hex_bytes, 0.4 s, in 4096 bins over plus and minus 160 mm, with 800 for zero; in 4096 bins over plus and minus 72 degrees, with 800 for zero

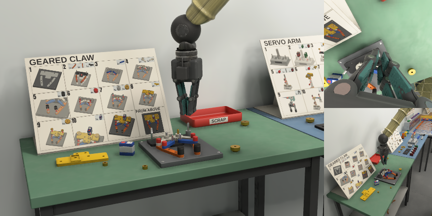R 66 322 1291, 0 100 0, 92 0 -38, 9. Base. Camera 1188, -1 24 97, 100 4 0

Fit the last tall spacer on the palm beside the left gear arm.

4AA4DC82E7FB7FC7A5FFF800800800
